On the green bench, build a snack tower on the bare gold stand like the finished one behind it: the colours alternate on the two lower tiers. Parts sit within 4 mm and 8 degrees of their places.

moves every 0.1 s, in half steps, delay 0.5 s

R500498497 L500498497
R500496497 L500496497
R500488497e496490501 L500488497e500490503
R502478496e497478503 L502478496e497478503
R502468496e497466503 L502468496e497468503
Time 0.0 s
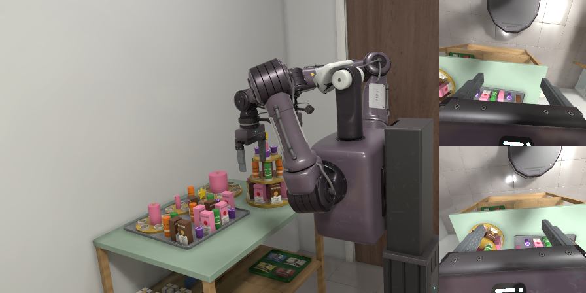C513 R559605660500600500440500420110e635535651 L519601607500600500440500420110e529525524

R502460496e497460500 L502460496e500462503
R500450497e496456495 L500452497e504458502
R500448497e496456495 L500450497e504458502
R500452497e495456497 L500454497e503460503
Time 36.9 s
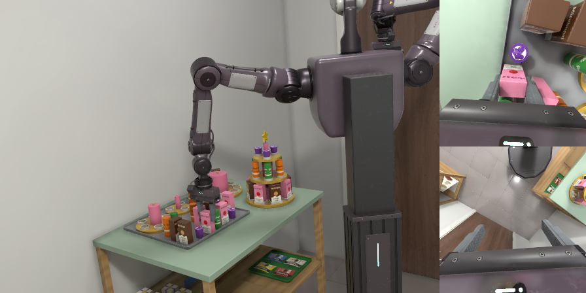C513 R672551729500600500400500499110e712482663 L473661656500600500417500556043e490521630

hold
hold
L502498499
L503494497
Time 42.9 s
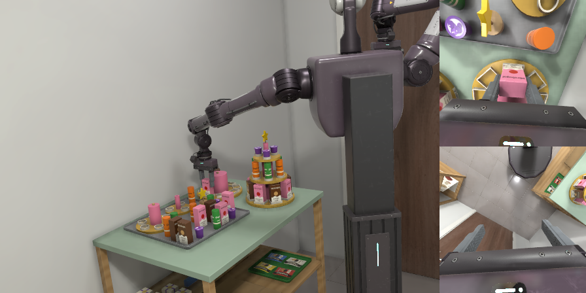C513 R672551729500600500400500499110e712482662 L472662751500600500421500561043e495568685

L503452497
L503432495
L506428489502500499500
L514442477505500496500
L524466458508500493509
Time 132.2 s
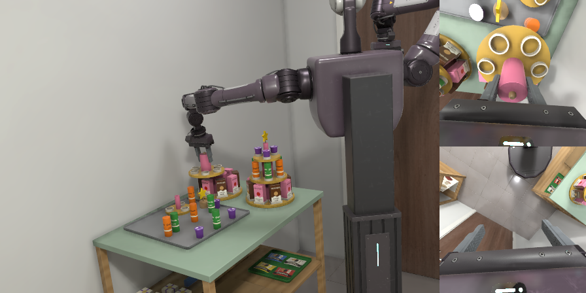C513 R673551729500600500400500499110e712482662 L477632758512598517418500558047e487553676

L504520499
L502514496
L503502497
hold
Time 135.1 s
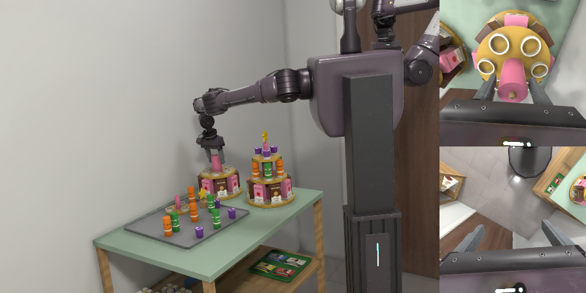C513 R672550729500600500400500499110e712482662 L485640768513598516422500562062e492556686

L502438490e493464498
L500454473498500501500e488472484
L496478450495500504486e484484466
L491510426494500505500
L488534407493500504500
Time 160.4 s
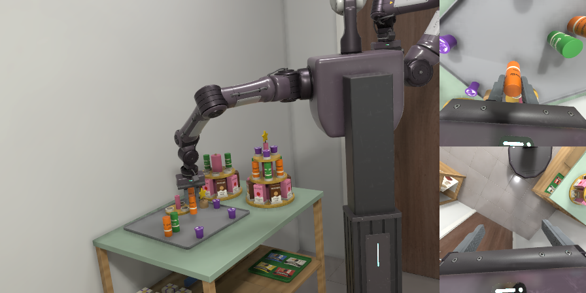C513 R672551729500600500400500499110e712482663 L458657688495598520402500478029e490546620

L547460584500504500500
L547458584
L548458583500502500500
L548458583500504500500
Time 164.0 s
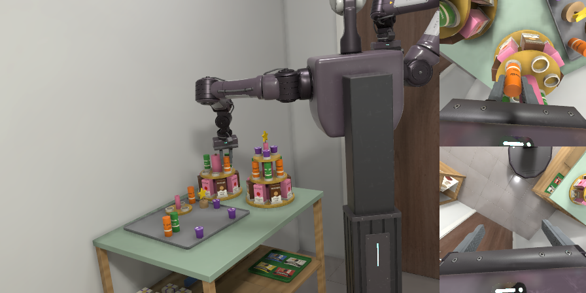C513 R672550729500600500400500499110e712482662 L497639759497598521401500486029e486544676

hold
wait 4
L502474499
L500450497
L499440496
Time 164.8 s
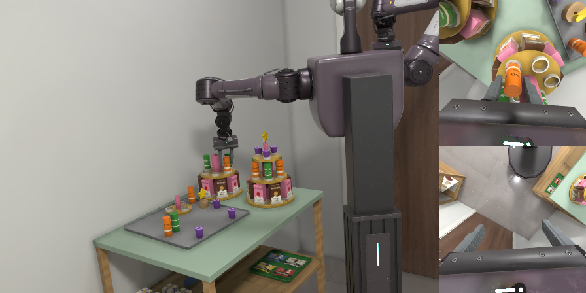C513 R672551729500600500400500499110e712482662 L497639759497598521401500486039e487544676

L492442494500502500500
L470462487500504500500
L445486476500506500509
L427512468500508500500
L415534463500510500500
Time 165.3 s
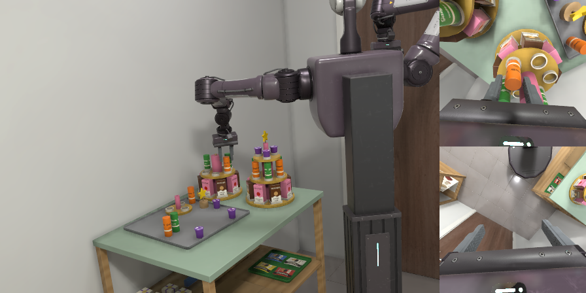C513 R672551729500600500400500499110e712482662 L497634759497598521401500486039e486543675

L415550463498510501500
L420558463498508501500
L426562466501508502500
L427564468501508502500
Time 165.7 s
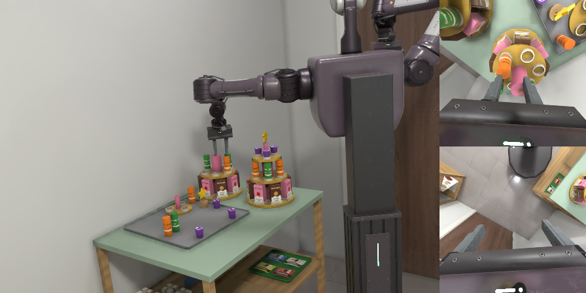C513 R673551729500600500400500499110e712482662 L490626756498598521401500489039e485542670

L435556471500508500500
L446546475500508500500
L462532480
L475520487501502502500e503500516
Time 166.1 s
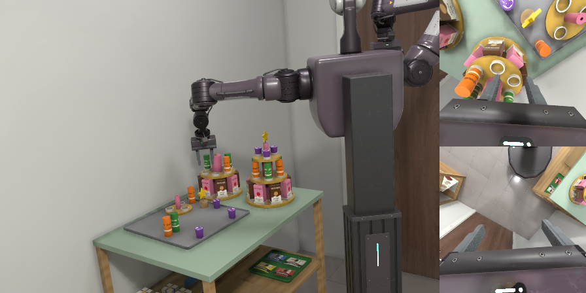C513 R672550729500600500400500499110e712482662 L469638748500598520400501497048e484545665

L491508492
hold
hold
hold
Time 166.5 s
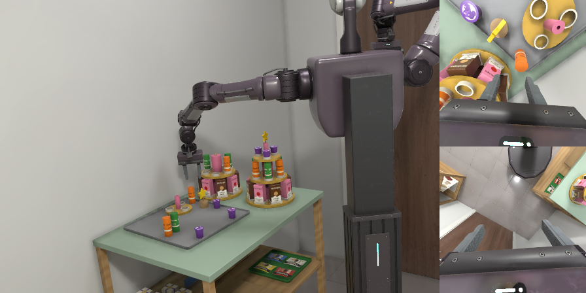C513 R672550729500600500400500499110e712482662 L456650743501598520400501502048e484547668

L503514500
L503532503
L504544502
L504548499
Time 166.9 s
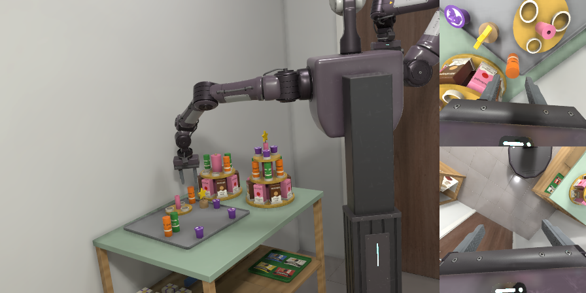C513 R673551729500600500400500499110e712482662 L453653742501598521400500504048e485547670

L503540497
L502524499501500502478
L502510499
hold
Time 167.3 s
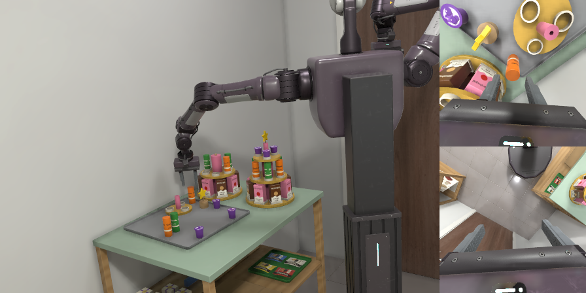C513 R672550729500600500400500499110e712482662 L453658742501598521400500503048e486549673

L503498497500500500500
hold
hold
L502498499500500500495
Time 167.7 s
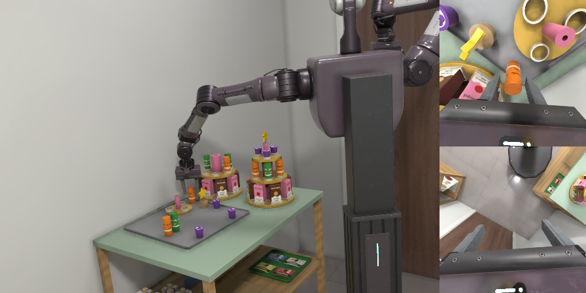C513 R672551729500600500400500499110e712482662 L453666742501598521400500503048e487552676

hold
hold
L502476496
L502456496
L502454499
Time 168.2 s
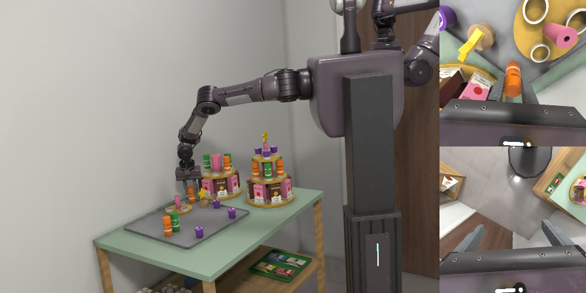C513 R673551729500600500400500499110e712482662 L453666742501598521400500503029e487552676

L502466499
L504480499
hold
hold
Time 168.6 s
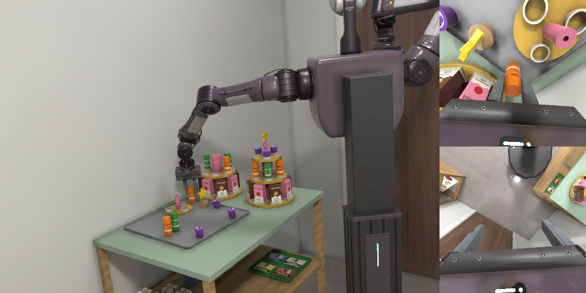C513 R672551729500600500400500499110e712482662 L453664742501598521400500503029e487551675

hold
L508476506
L516454515
L525430526
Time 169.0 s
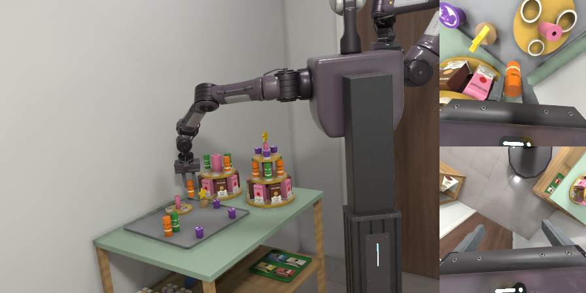C513 R673550729500600500400500499110e712482662 L453657742501598521400500503029e485549672

L530414532
L534408536
L538410541
Re498498504 L541412544e508476527
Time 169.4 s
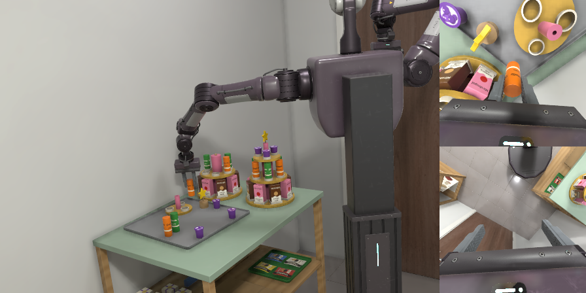C513 R672550729500600500400500499110e712482662 L454654744501598521400500503029e485547671

L542416548e510474536
L546422553e515476545
L553432558e520474554
L558448566e527478564
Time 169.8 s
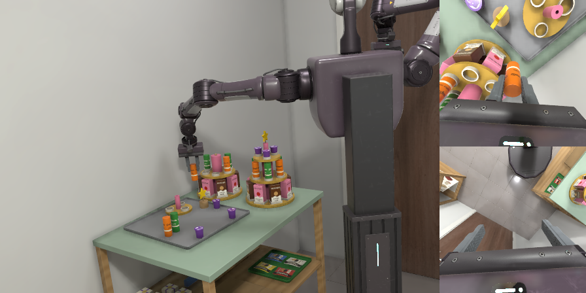C513 R673551729500600500400500499110e712482662 L460636751500598521400500503029e485544671

L562468571
L560494569
L554518562
L540544542
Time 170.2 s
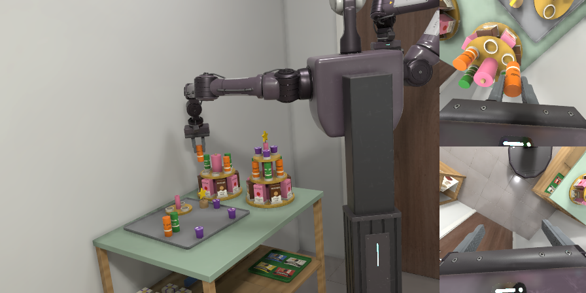C513 R672551729500600500400500499110e712482662 L468621761501598521400500503029e486540676

L523562523
L510570505
L503568497
L502552496
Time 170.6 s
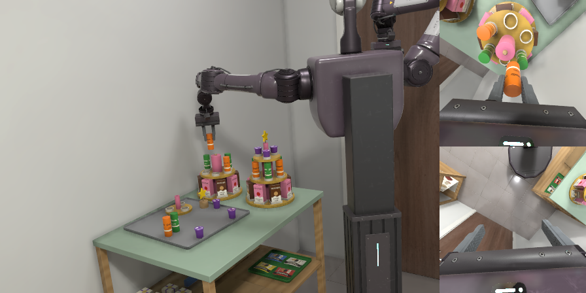C513 R673551729500600500400500499110e712482662 L481614777501598520400500503029e493536690

L502532496
L503514497
hold
hold
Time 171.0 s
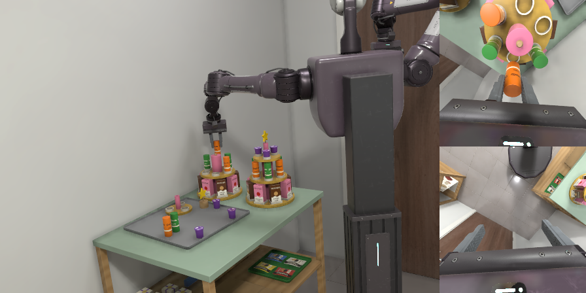C513 R673551729500600500400500499110e712482662 L487629783501598520400500503029e498543698

hold
hold
L500496497
L500498497
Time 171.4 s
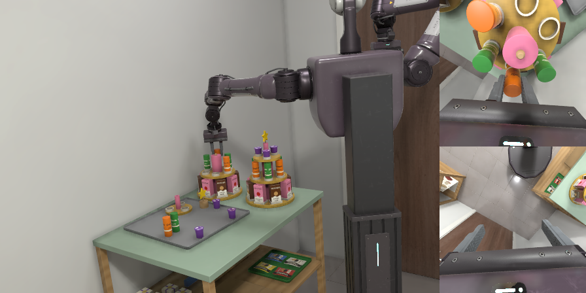C513 R672550729500600500400500499110e712482662 L487635783501598521400500503029e498545698

L503502497
L505504496
L503506497
L502508496
L503508497
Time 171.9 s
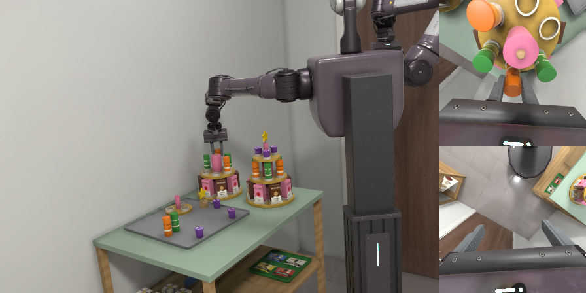C513 R672550729500600500400500499110e712482662 L487635783501598521400500503029e498545698

L502506499
L502508496
L502506496
hold
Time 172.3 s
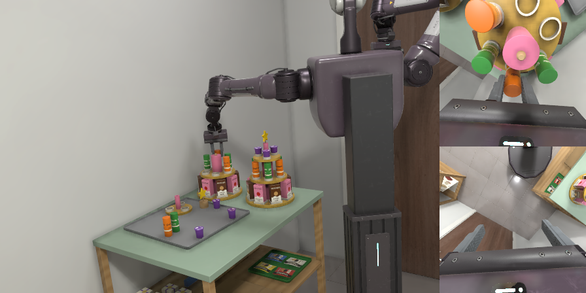C513 R673551729500600500400500499110e712482662 L487637783501598520400500503029e498546698

hold
hold
hold
hold
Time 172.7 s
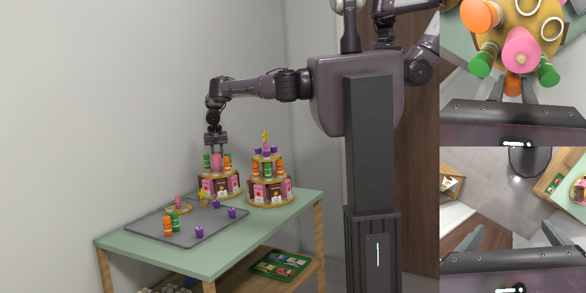C513 R672551729500600500400500499110e712482662 L487639783501598521400500503029e499546699

hold
L502496496
hold
hold
L503496497500500500510
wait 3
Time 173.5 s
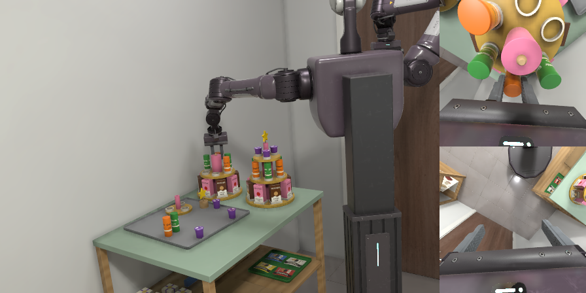C513 R672551729500600500400500499110e712482662 L487639783501598521400500503029e499547698

hold
L502498496
hold
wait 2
L503474497
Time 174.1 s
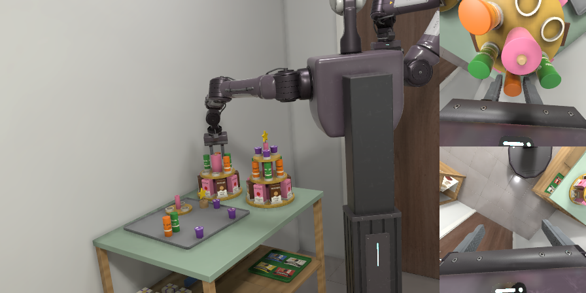C513 R673551729500600500400500499110e712482662 L487639783501598521400500503039e499547699

L503448497e497476500
L503434495e496466495
L498434486
L488450462
L480472438500500500509
L470494417
L464510404
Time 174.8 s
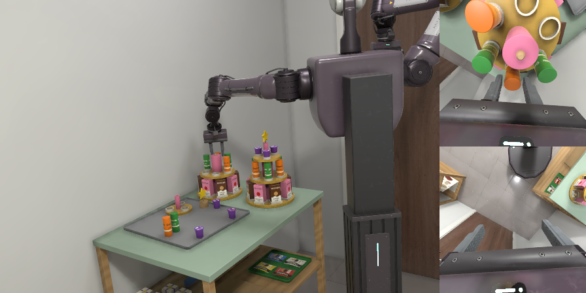C513 R672551729500600500400500499110e712482662 L487634783501598521400500503039e498544697

L462520398
L464522401
L467524401
L467526401
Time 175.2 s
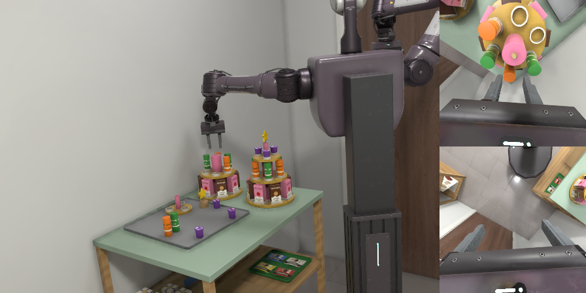C513 R673551729500600500400500499110e712482662 L483623774501598521400500503039e490540684

L464526401
L463526402
L464526401e505516427
L464526401e509518426
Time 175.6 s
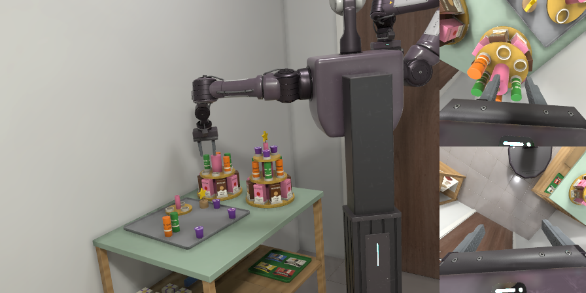C513 R672550729500600500400500499110e712482662 L474628752501598521400500503048e483543663

L466526403
L464526401
L464526401
L464524401
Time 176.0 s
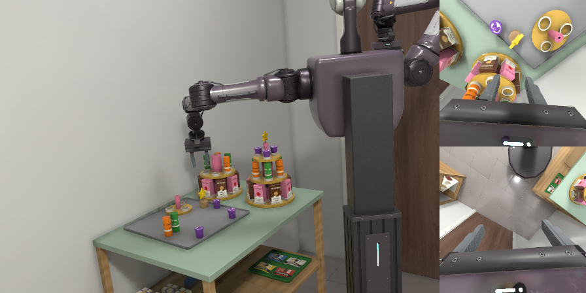C513 R673551729500600500400500499110e712482663 L467634733501598521400500503048e483545649

L464524401e519506449
L464526401e519508455
L464526401
L464524404
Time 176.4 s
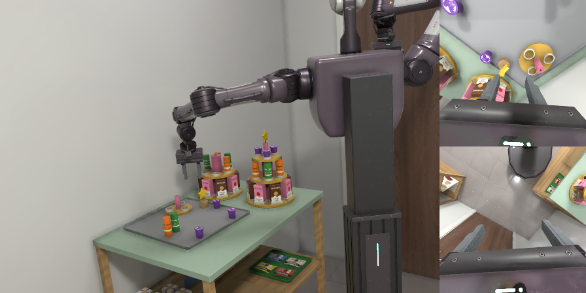C513 R672550729500600500400500499110e712482663 L457641709501598521400500504048e486548629

L469522413
L475520426
L481512448
L490508467
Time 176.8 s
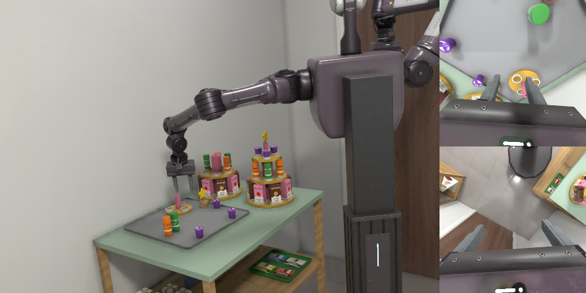C513 R673551729500600500400500499110e711482662 L450646690501598521400500504048e490549620

L497502484
hold
hold
hold
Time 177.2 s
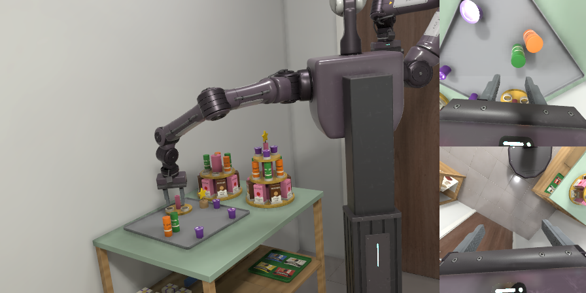C513 R672550729500600500400500499110e711482663 L442652670501598521400500503048e493547614

hold
hold
L502500499
hold
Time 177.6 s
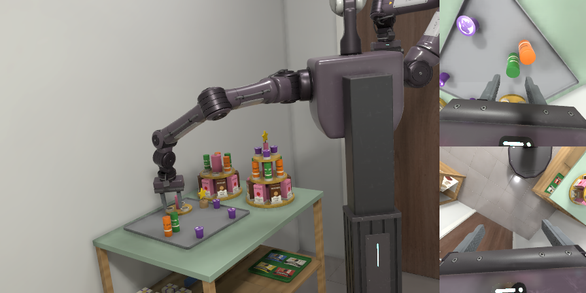C513 R673551729500600500400500499110e711482663 L441652667501598521400500503048e493547614

hold
L502498499
hold
L502500499
L502516499
L502534499e493518514
L501544502e492524518
L501548502e493524519
L502538499
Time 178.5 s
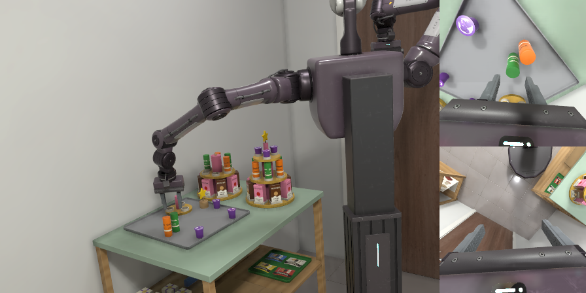C513 R672551729500600500400500499110e711482663 L441653667501598521400500503048e493547614

L502522499500500500478
L503510497
L503502497
hold
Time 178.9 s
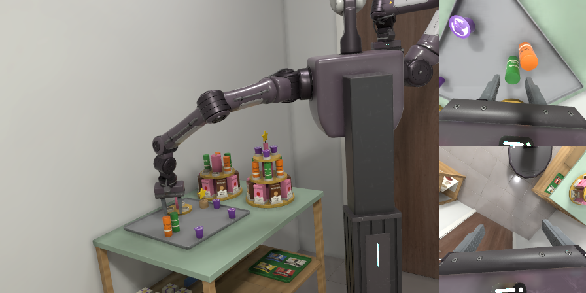C513 R672551729500600500400500499110e712482663 L441661668501598521400500503048e491552618

hold
hold
hold
hold
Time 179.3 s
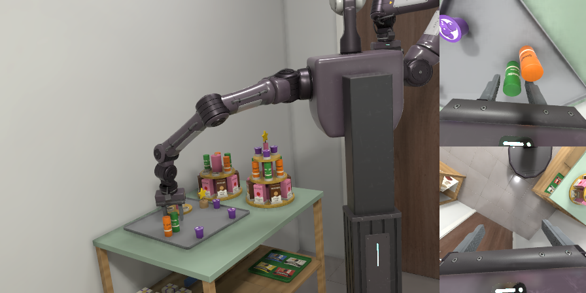C513 R672551729500600500400500499110e712482663 L441666668501598521400500503048e491553619

L502498499500500500495
hold
hold
L502478499
L502458499
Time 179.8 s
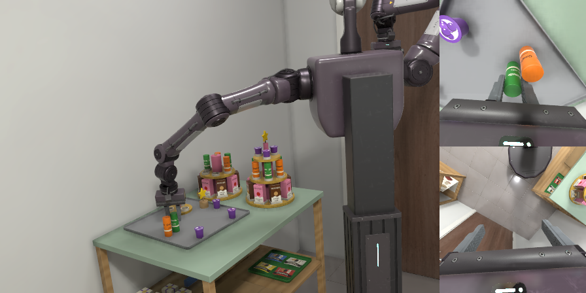C513 R672551729500600500400500499110e712482663 L441666668501598521400500503029e491553619

L505456496
L503466497
L502480499
hold
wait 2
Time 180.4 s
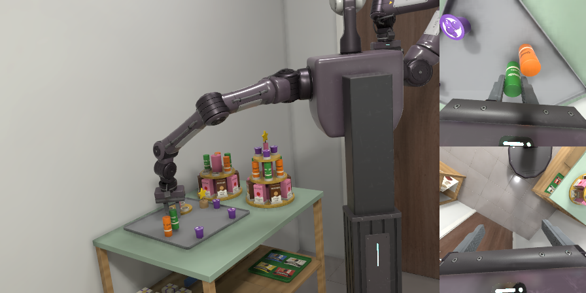C513 R672551729500600500400500499110e712482663 L440662668501598521400500503029e491551618

L513490518
L523480541
L534472563
L541466581
